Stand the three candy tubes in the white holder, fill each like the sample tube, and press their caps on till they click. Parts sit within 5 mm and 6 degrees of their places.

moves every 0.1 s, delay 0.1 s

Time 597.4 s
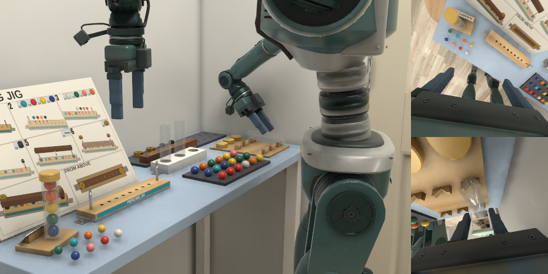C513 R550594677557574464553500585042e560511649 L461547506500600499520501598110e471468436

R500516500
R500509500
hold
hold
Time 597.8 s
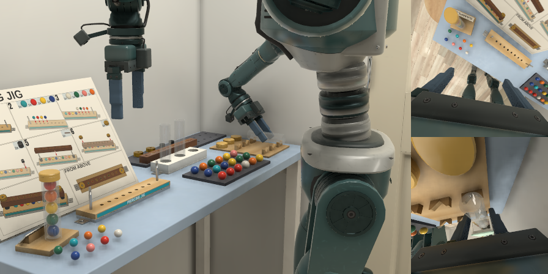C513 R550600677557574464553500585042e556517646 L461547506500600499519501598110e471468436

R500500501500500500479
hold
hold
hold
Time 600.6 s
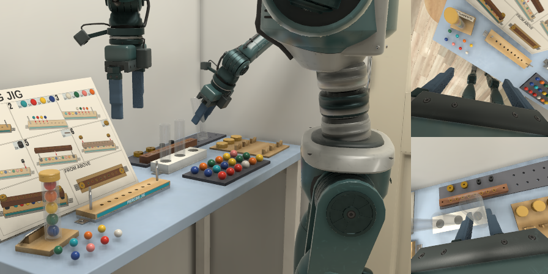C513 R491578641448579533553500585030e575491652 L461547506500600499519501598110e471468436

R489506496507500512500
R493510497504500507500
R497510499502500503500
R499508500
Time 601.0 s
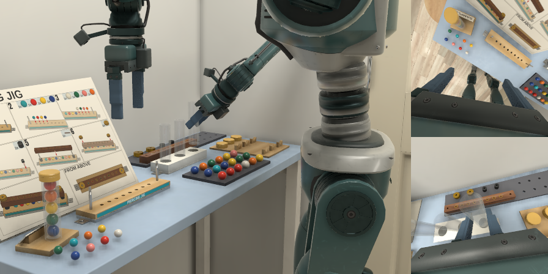C513 R487581639437568539553500585030e573498652 L461547506500600499519501598110e471468436

R500504501
R500502500
hold
hold
hold
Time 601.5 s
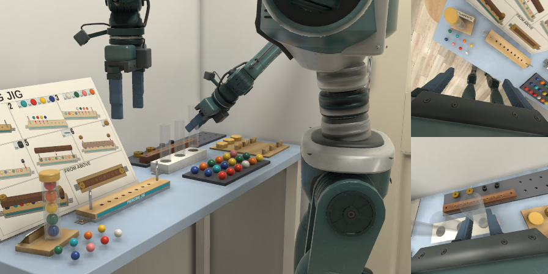C513 R487582640437567539553500585030e572501651 L461547506500600499519501598110e471468436

R500500500
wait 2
R499504500
R499507500
R500509500501500500500
R500508500
R500509500e496504500
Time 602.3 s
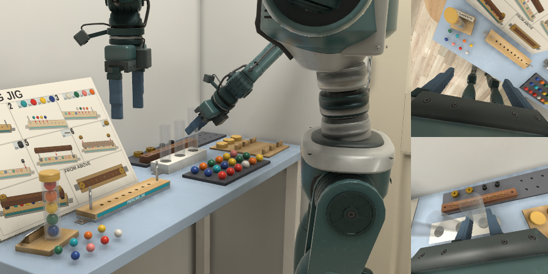C513 R487585640437567540553500585030e572503651 L461547506500600499519501598110e471468436

R500511500
R500512500
R501511500
R500507500
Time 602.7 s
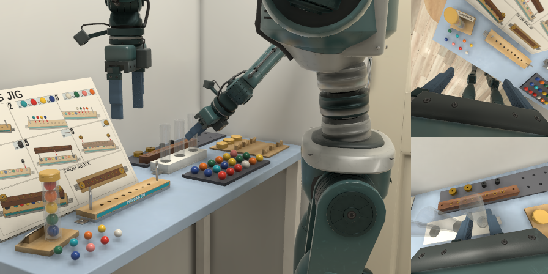C513 R487589640437567540553499585030e570505651 L461547506500600499520501598110e471468436

hold
hold
R500501500499500500512
hold
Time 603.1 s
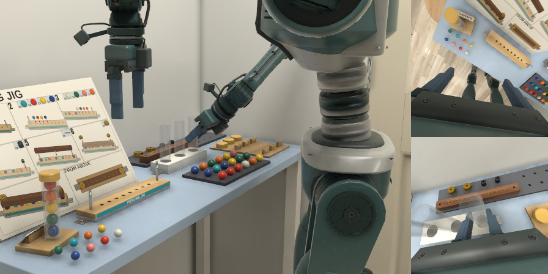C513 R487591640437567540553499585030e570506650 L461547506500600499520501598110e471468436

hold
R500500500
R503497498
R507491496
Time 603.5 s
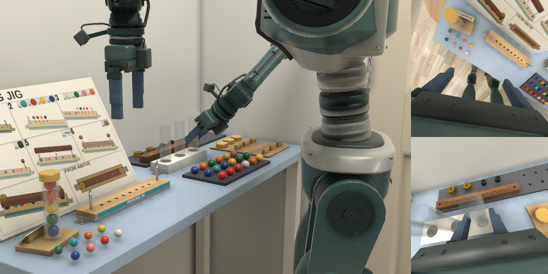C513 R487591640437567540553500585042e570506650 L461547506500600499519501598110e471468436

R514482491
R520473486500499499500
R522473478500496496500
R518480471499492491500
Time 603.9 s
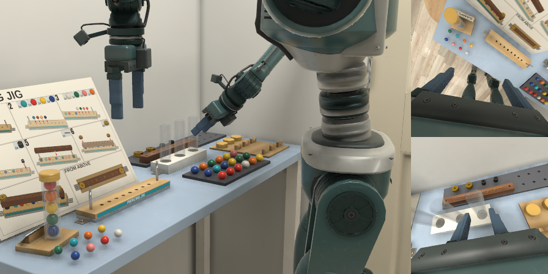C513 R494582635437568539552499585042e573500652 L461547506500600499519501598110e471468436

R511490468497489487500
R504498469497488486500
R501503471497488486497
R500505472497487486500
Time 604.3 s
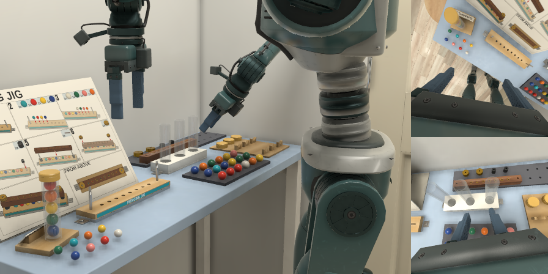C513 R498579622446579527538494592042e574495652 L461547506500600499519501598110e471468436

R500505473497487485500
R501505473497488485500
R501505472497488485500
R501505473497487485500
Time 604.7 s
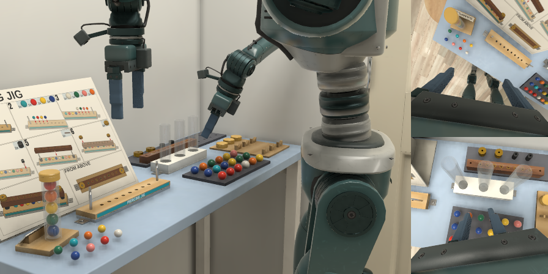C513 R498581611460590515519492598039e570501652 L461547506500600499520501598110e471468436

R501505473497487486497
R501505473497488486500
R501505473497488485500
R501506474498487485500e472520491
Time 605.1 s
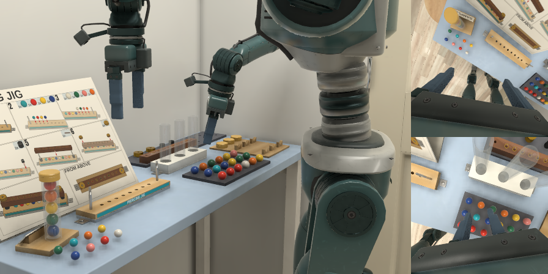C513 R499583599478597506499494600036e562510650 L461547506500600499520501598110e471468436

R502511475498488486500e472519490
R502519478498490488500
R501522484498492491500
R501519492499496495500
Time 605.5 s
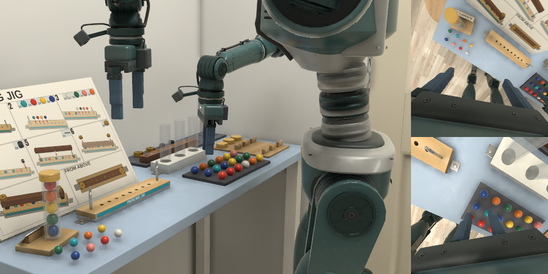C513 R500589589497600501482499598036e551518645 L461547506500600499519501598110e471468436

R501514497
R500509499
R499505500
R500502500
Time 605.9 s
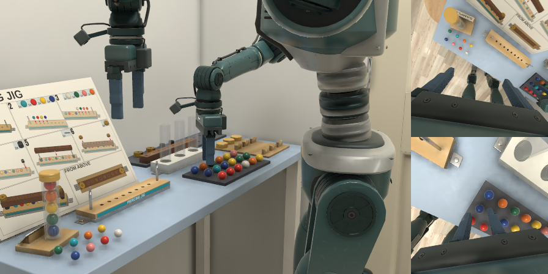C513 R500594588500600500480499598036e549522643 L461547506500600499520501598110e471468436

R500501500
hold
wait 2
R501507500
R503514501499499500500
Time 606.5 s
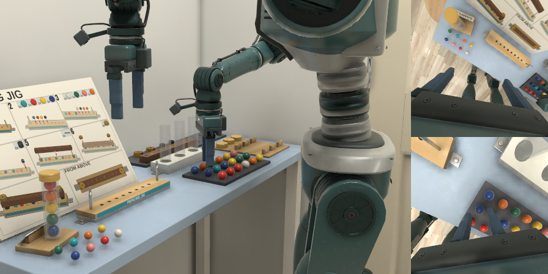C513 R500595588500600500480500598036e549523642 L461547506500600499519501598110e471468436

R503518501
R501516501500500500500
R500510499
hold
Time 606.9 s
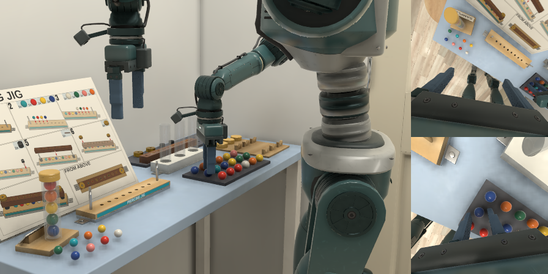C513 R500601588500600500480500598036e549525642 L461547506500600499519501598110e471468436

hold
R500500500500500500482
hold
hold
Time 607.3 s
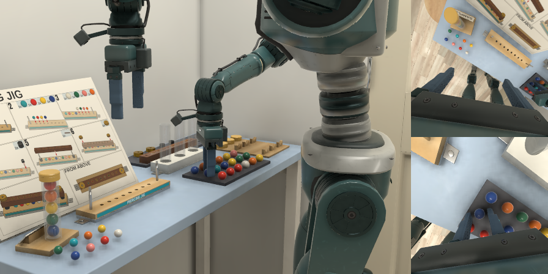C513 R500602588500600500480500598035e549525641 L461547506500600499519501598110e471468436

hold
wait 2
R500499500500500500496
R500492501
R499484502
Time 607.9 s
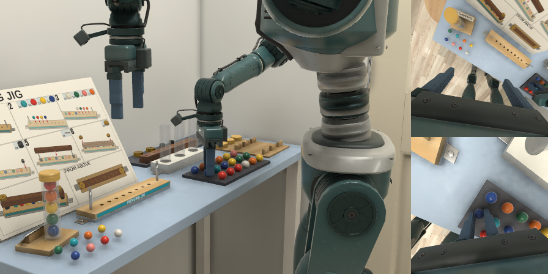C513 R500602588500600500480500598020e549525641 L461547506500600499519501598110e471468436

R495473503
R490464507
R482459512
R475459517
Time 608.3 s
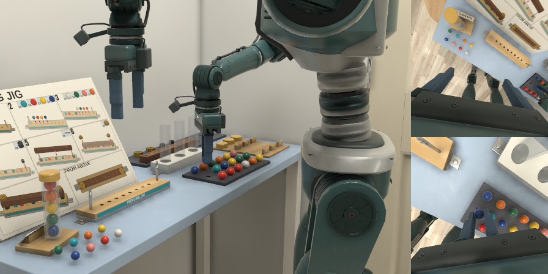C513 R499594589499600500480500598020e549521643 L461547506500600499519501598110e471468436

R471460520
R470461521
R469463522
R467467523
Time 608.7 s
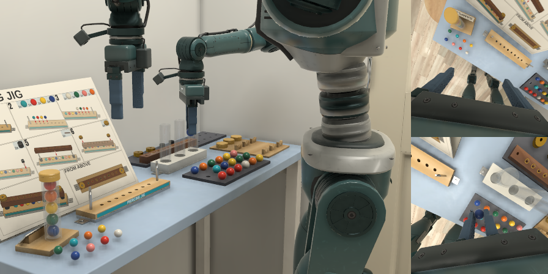C513 R487574597500600500480500598020e545514646 L461547506500600499519501598110e471468436

R466480523
R467494522e482496495
R478506515
R490510507
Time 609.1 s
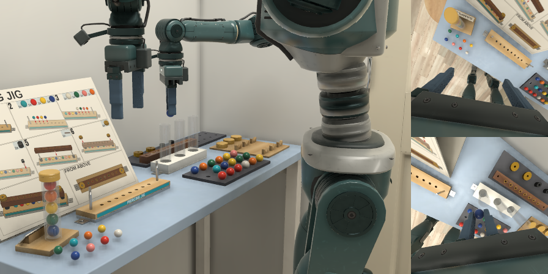C513 R475565605500600499480501598020e539512645 L461547506500600499519501598110e471468436

R498510502
R499506501
hold
R500502500
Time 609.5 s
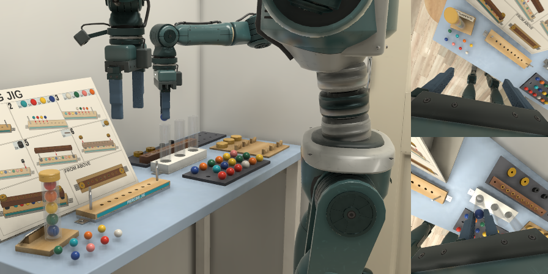C513 R471569609500600499480500598020e537512644 L461547506500600499520501598110e471468436

R500501500
hold
hold
R502504500
R503508499
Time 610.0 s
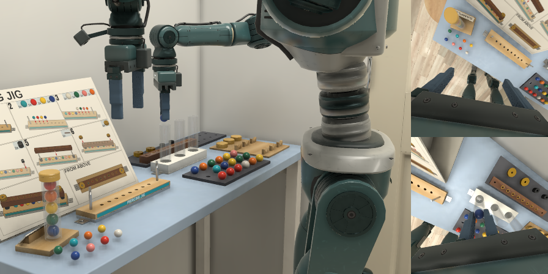C513 R471569609500600499480500598020e537512644 L461547506500600499519501598110e471468436

R503508499
R501505500500500500512
hold
hold
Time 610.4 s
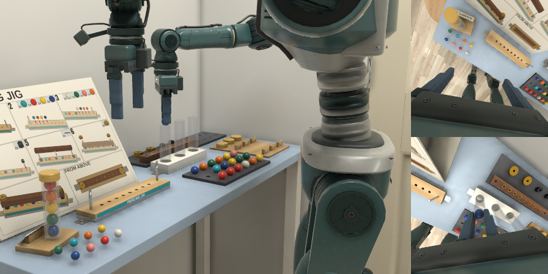C513 R471572608500600500480500598024e538513644 L461547506500600499520501598110e471468436

hold
R500498500
R501492500
R505486500
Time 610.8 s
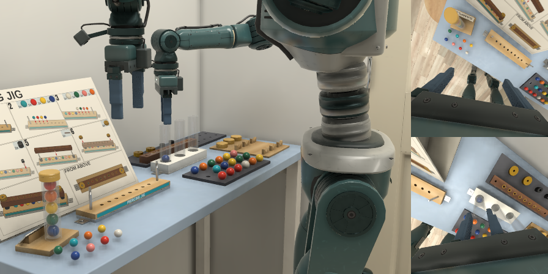C513 R472572608500600500480500598032e538513644 L461547506500600499519501598110e471468436

R519486501500500500503
R535493503
R543510504
R543526504
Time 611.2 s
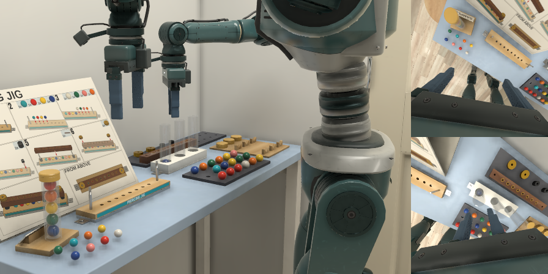C513 R479567609500600500480500598035e544510647 L461547506500600499520501598110e471468436

R541536503
R538539503
R532540502
R524538501
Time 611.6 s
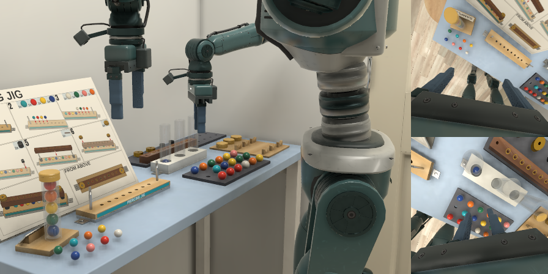C513 R496580611500600500480500598035e558507650 L461547506500600499519501598110e471468436

R513529501
R505519500
R500511500
R500507500
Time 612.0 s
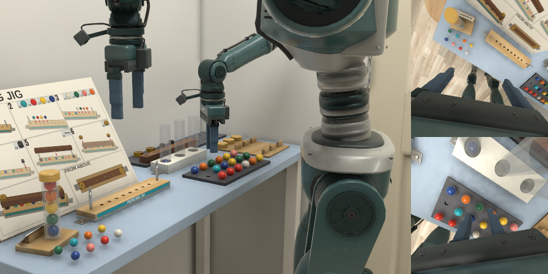C513 R503593611500600500480500598035e561509650 L461547506500600499519501598110e471468436

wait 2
R500500500
hold
R500501500
R499507500
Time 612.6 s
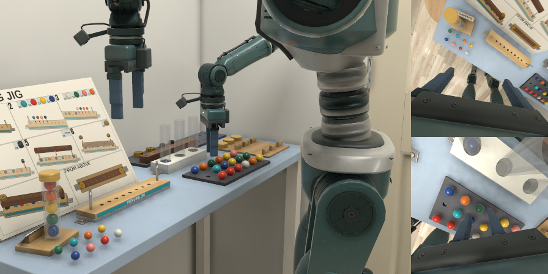C513 R503595611500600500480500598035e561510649 L461547506500600499519501598110e471468436

R498514500
R499517500
R500516500
R500510500
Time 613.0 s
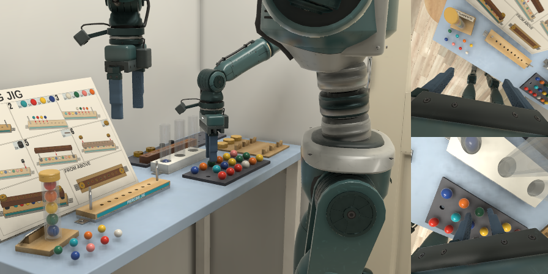C513 R502599611500600500480500598035e560513648 L461547506500600499519501598110e471468436

hold
hold
R500500500501500500482
hold
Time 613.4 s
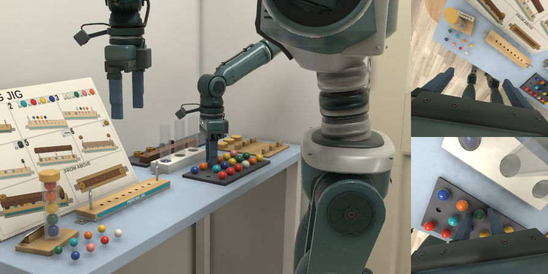C513 R502602611500600500480500598035e559514648 L461547506500600499520501598110e471468436

hold
hold
R500498500
R499493500
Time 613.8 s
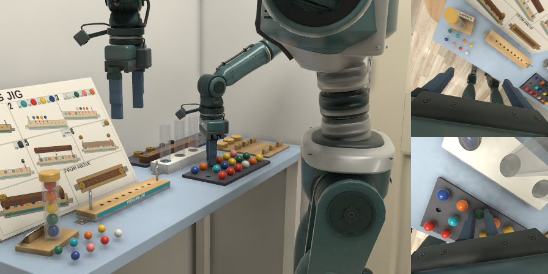C513 R502602611500600501480499598020e559514648 L461547506500600499519501598110e471468436

R499485500
R496475500
R491466499
R483461499e493488504
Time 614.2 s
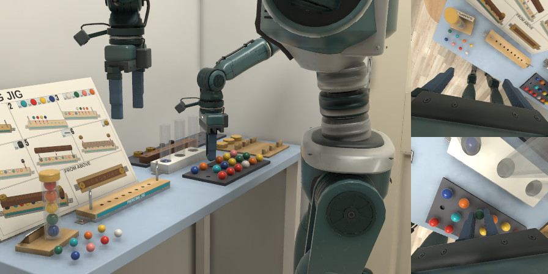C513 R501596611500600501480499598020e560512649 L461547506500600499519501598110e471468436

R476459498
R471458497
R469459497
R466463498
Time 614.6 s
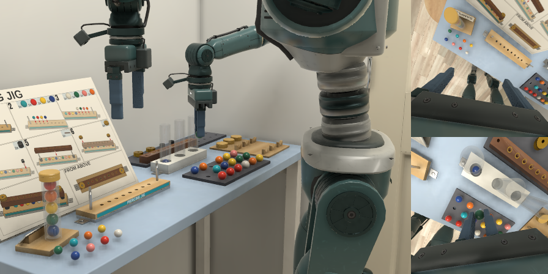C513 R492579610500600500480500598020e555508649 L461547506500600499519501598110e471468436

R464468497
R462482497
R464496497
R476507498
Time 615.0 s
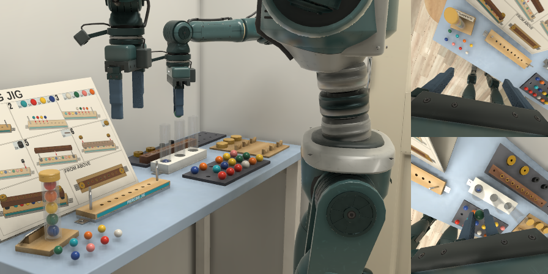C513 R478566609500600500480500598020e543510646 L461547506500600499519501598110e471468436

R490510499
R498509500
R499506500
R499503500
